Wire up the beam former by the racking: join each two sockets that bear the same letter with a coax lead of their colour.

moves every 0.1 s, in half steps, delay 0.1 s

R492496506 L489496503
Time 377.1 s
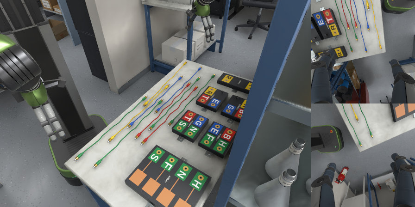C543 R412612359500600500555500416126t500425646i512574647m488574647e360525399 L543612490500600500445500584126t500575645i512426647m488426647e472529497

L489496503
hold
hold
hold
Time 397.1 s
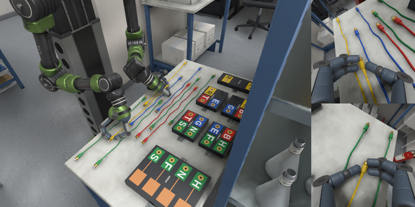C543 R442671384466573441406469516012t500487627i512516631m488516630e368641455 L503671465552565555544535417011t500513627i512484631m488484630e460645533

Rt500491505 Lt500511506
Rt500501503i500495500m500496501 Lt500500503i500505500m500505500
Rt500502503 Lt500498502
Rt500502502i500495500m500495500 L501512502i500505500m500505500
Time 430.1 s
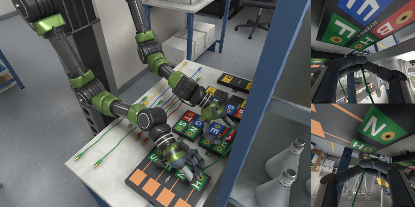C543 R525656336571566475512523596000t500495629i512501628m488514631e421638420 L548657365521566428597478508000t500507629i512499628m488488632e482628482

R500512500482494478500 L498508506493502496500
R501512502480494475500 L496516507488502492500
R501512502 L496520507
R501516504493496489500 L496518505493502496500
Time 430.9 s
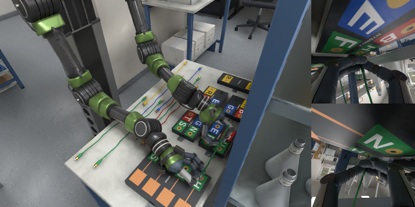C543 R526661335581552472512532594000t500495629i512501628m488514631e417640423 L547661365523561424596475508000t500507629i512499628m488488632e481630485

R499502502 Lt500493497i500504497m500518487
Rt500507497i500496497m500483487 Lt500491495i500506496m500519485
Rt500509496i500494496m500482486 Lt500489494i500507495m500520484
Rt500511494i500493495m500481485 Lt500487492i500508494m500522482
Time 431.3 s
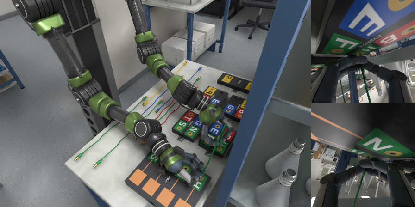C543 R526661335581551472512532594000t500495629i512501628m488514631e417640423 L547661365523561424596475508000t500506629i512500628m488488632e481630485

Rt500512492i500491493m500479483 Lt500486491i500509493m500523481
Rt500515490i500490492m500477481 Lt500485490m500524480
R499502502 L499504502i500509493
R499506502i500490493 L499508502t500485491
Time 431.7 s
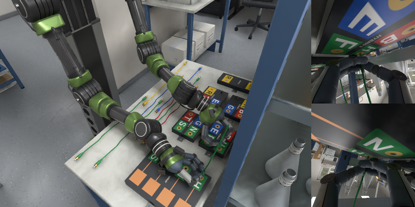C543 R526661335581551472512532594000t500496628i512499627m488514631e417640423 L547661365523561424596475508000t500506628i512501627m488487631e481630485

R498510501503500505500 L499512502502500501500
R495514503505500512500 L499516502506500502500
R493518502507500519500 L501520502508500502500
R493520504508500523500 L501524502510500503500
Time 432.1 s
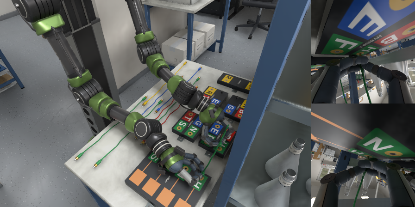C543 R526661335580553472512532594000t500496628i512498627m488514631e417639423 L547662365523561424596475508000t500506628i512502627m488488631e481629484

R493522504506500521500 L501522502510500503500
R493520502 L499522502
R493524502t500514492m500476480 L499526502
R496528501 L499530504
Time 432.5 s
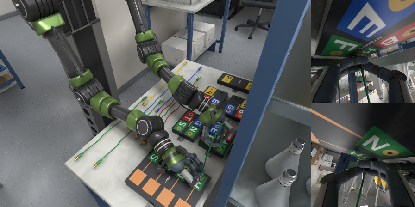C543 R525662336575561474509530595000t500496628i512498627m488514631e419639422 L548662365522564426597475507000t500506628i512502627m488487631e482628483

R496534501 L499536504t500486492m500525479
R496538501t500518484m500480488 L499538504t500482485m500521488
R496538501 L501540504
R496544499 L501546504
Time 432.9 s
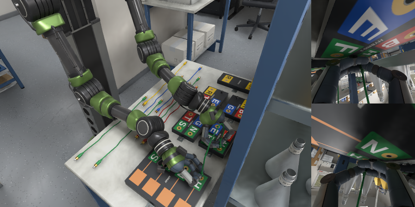C543 R525663336575561474509530595000t500496628i512498627m488514631e419638422 L547664365522564426597476507000t500506628i512503627m488488631e482628482

R496546499 L501548504
R496544499
R496528499 L501530502
R496504499 L501506502
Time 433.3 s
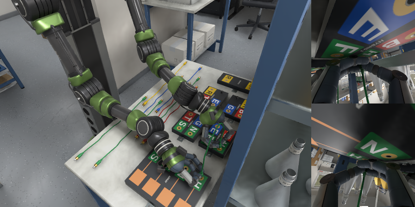C543 R525663336575561474509530595000t500495628i512497626m488514631e420638421 L547664365521563426597476507000t500506627i512503626m488488631e483627482

R496496499501500504500 L501498504
R496494501
L499498504
L496498505
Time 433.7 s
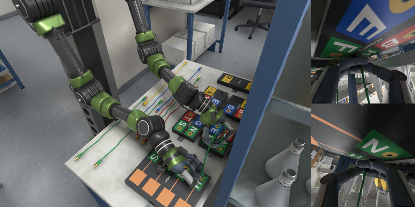C543 R525663336573563475508528596000t500496627i512498626m488514631e419639422 L548664365521565427597476507000t500505627i512502626m488487632e482629483

hold
hold
hold
hold
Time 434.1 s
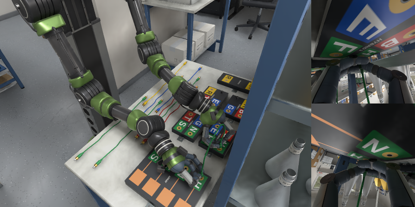C543 R525663336573563474508529595000t500496627i512498626m488514632e419639422 L548664365521565427597476507000t500505627i512502626m488487632e482629483

Rt500512491i500495496m500485492 Lt500488491i500505496m500515492
R495494503t500503498i500499499m500496498 L496496505t500497498i500501499m500504498
Rt500499500i500501500m500501500 Lt500501500i500499500m500499500
R495494503t500497500i500502500m500502500 L498496508t500502500i500498500m500498500
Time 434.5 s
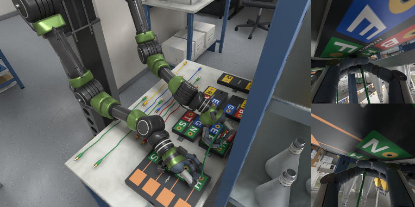C543 R525663336573563474508529595000t500496627i512499627m488514632e419639422 L548663365521565427597476507000t500506627i512502626m488487632e482629483

R494494505t500496500i500502500m500503500 L498494508t500503500i500497500m500497500
R493494504t500494500i500506500m500505499 L497492510t500505500i500493500m500495499
R487492509t500489501i500515502m500508499 L491490516t500510501i500485502m500493499
R479492513t500490502i500515503m500504499 L484490524t500509502i500485503m500497499
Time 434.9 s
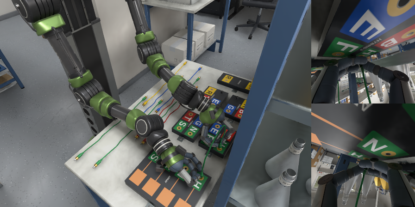C543 R524662336573563474508529595000t500492627i512501627m488518632e418639422 L547663366522565427597476507000t500509627i512499627m488484632e482629484

R473490519498498508500i500512503m500499500 L474486536505504497500t500507501i500488503m500500499
R468488522495498515500t500496501m500496500 L469484545512510493500t500504501
R463484524493494529500i500504501m500496499 L465480554524516489500
R460484528490492539500 L463478560531522487500
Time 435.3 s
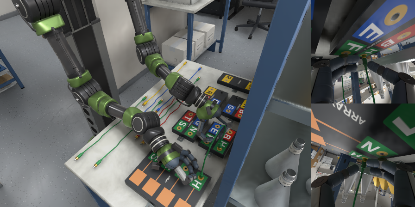C543 R520661338571565474507530595019t500482629i512516630m488520631e415640424 L544661371521567428597474505018t500518629i512484630m488481631e479632489

R458482529490490545500 L463478566536526484500
R457484531490488547500 L464480569538528485500
R456484533492488548500 L466480569541528483500
R458484533492488548500 L468482570541526483500
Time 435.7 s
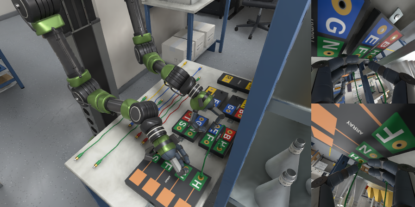C543 R513659342556578473494536593020t500481629i512518630m488518630e415641426 L538658381518578440594467486019t500519629i512483630m488482631e476636495

R458484533494486548500 L472484571541526483500
R459484531494484546500 L475486574541528483500i500499501
R459486531494484546500 L479486575541528483500
R459486531494482546500 L481488576541528483500
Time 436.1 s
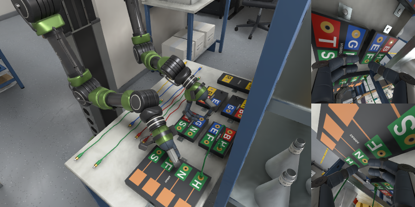C543 R506657347535590473477536591020t500481629i512518630m488518630e416641427 L533655393518588456586464465019t500519629i512483630m488482631e474638499

R460488534496482547500 L483488574539528483500
R458488533496480547500 L485490575538528485500
R460490536497478545500 L489492576540526485500
R459490538497478545500 L493494577541526483500
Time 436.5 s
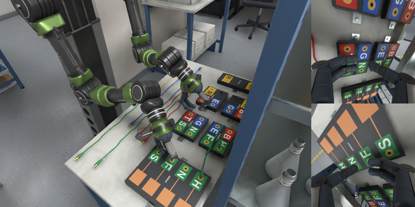C543 R499655352513595473459530586020t500481629i512518630m488518630e417640427 L530654405522594474576467444020t500519629i512482631m488482631e472640503

R459492538497476543500 L497496579541526483500
R461492538497476543500 L499498579539528483500
R461494538497474543500 L501500578541528483500
R462496541495474542500 L503502578541528483500
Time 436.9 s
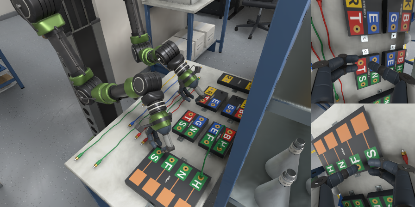C543 R492654358493596471442520579020t500481629i512518630m488518630e418640428 L530653418528596492563475426020t500519629i512482631m488482631e471641507

R462496541496472541500 L508504576541526483500
R464498543496472541500 L510506576541526483500
R466502544496470541500 L513508575539526483500
R467506546494470540500 L514510576538526485500
